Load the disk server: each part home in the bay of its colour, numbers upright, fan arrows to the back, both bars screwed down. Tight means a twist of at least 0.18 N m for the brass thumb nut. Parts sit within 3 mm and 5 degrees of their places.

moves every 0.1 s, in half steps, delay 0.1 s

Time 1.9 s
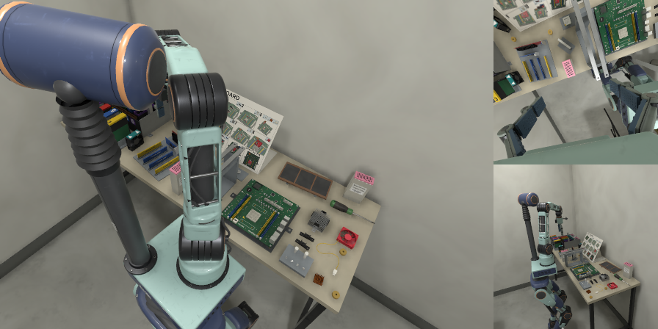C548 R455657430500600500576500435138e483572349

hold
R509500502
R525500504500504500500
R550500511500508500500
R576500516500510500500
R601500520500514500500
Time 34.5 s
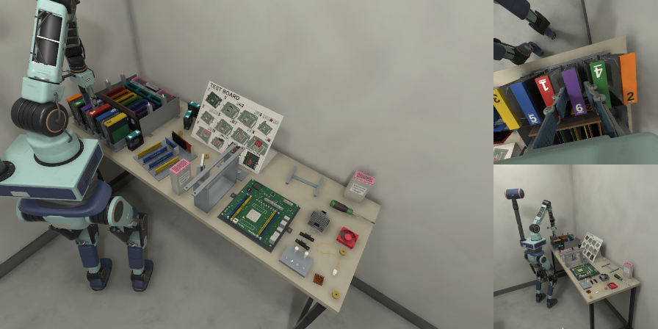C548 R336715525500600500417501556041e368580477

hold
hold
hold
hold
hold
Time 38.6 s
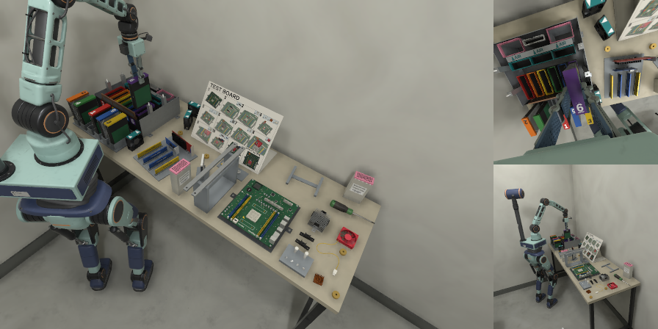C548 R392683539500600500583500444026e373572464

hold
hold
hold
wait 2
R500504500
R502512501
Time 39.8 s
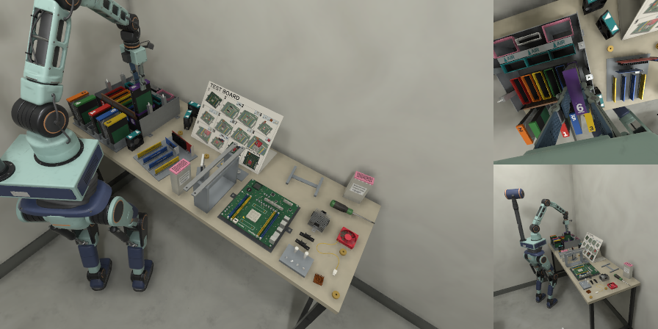C548 R392692539500600500583500444026e374574467

R500542497
R500552497
R500556500
R500556500
R500554500
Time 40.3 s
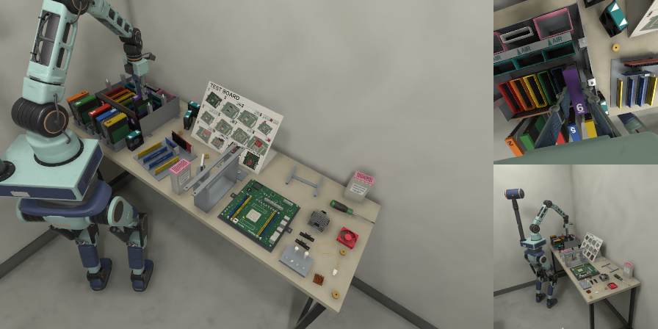C548 R392706539500600500583500444026e376579473

R498542499
R500532500
R500524500
R500522500
R498528499
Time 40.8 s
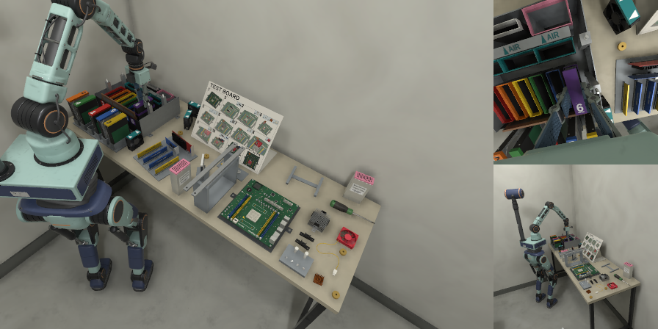C548 R392715539500600500583500444026e378584479

R498534499
R501536498
R501536498500500500500
hold
hold
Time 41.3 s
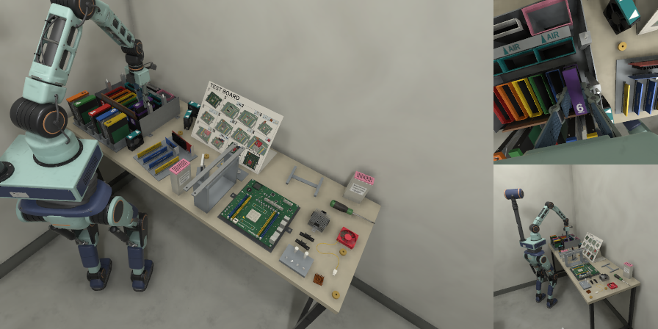C548 R392715539501600500583500444026e378584479

R500522500
R500512500
R500504500
R500502500498500499510
R500500500498500499507
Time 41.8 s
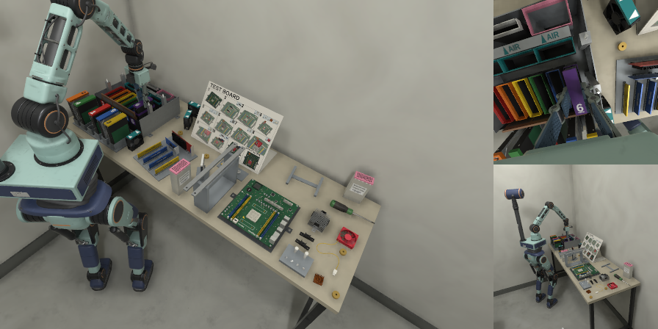C548 R392715539501600500583500444026e377584478

hold
hold
R501500498
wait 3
R501486498
R501468498
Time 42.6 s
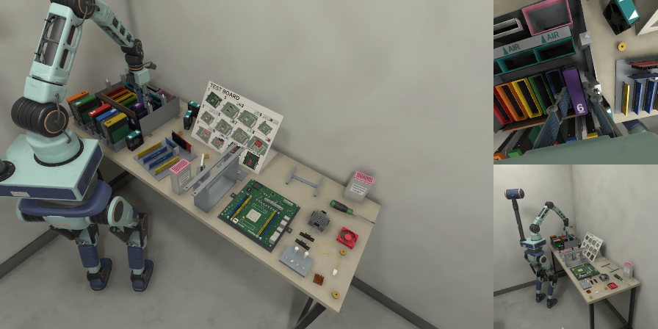C548 R392715539501600500583499444033e377584479

R500440500
R497422500499494502508
R489432491499466502500
R479454481500436500500
R468476473500420500500
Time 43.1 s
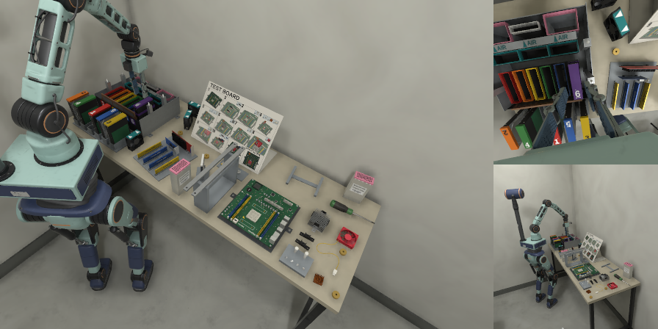C548 R391699538501600500591499459041e375577471

R463488469500412500500
R463498469500408500500
R467500471499410502500e513490477
R468500473497410500500e514492478
R468500473498410499500
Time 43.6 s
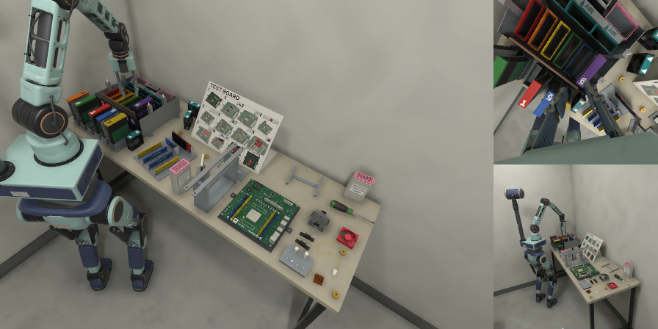C548 R381696530500600501591499541041e377571462

R467500474500410500500
R468500473499408502500
R470502474499410502500
R470502474500408500500
R468500473500410500500
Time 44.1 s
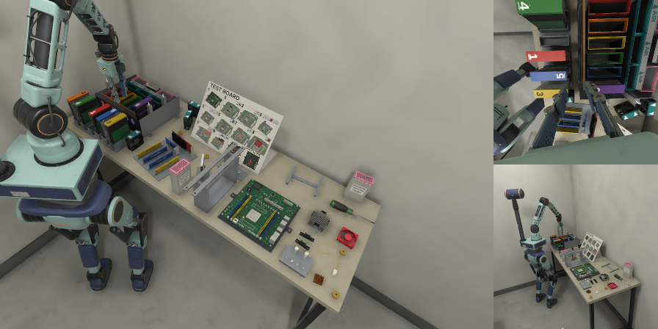C548 R373697522500600500527500596041e378569457

R467502471500410500500
R465504470500408500500
R465504470497412500500
R467506471497420500500
R470510474499430502500e514502495
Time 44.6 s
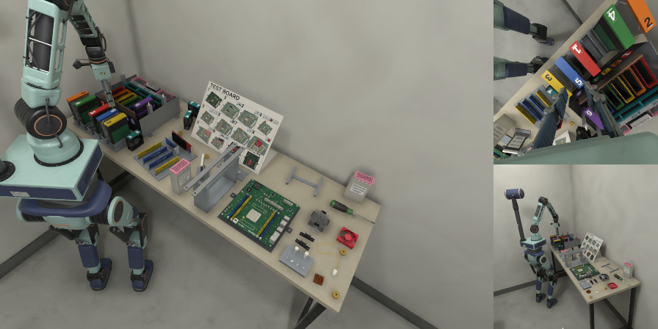C548 R363697514500600500445500584041e380568452

R474516477500444500500e516504502
R482520484500458500500e514506508
R491524493499478502500
R497524498
R500514500
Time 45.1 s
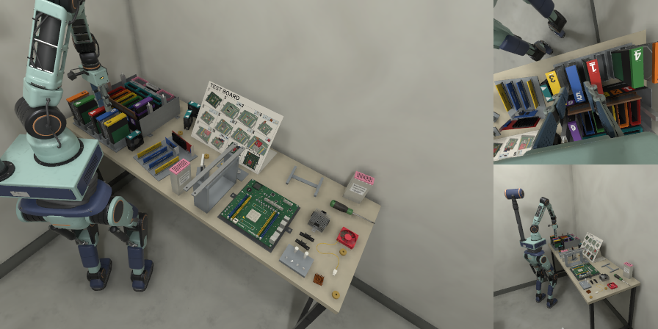C548 R358703510500600499417500556041e383569454

hold
hold
hold
hold
R500512500
R500528500
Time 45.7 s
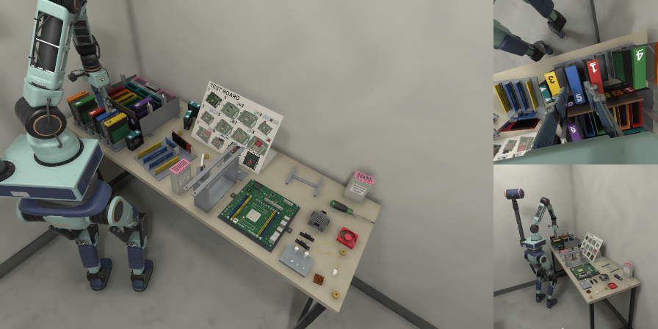C548 R358704510500600499417500556041e383570455

R499540502
R499546502
R500538500
R500526500
R500512500
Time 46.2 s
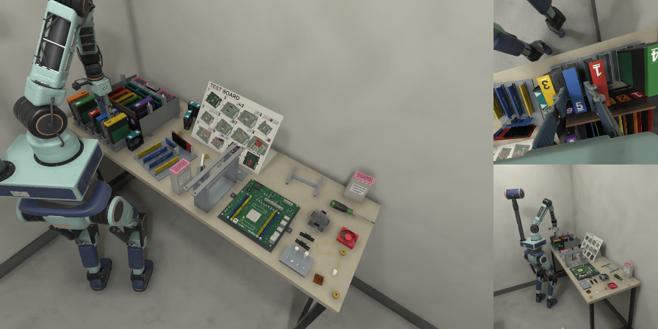C548 R358714510500600499417500556041e385575463

hold
hold
R500500500502500501476
hold
hold
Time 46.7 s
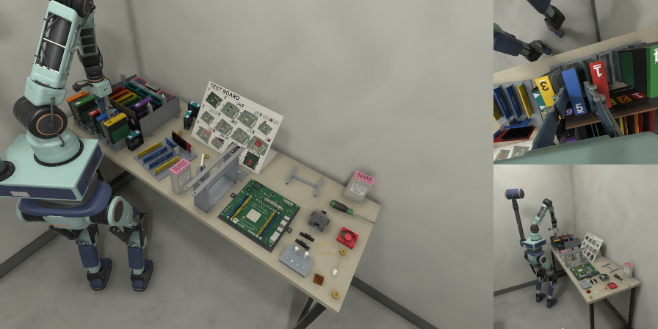C548 R358715510499600500417499556038e385575464

hold
hold
hold
hold
hold
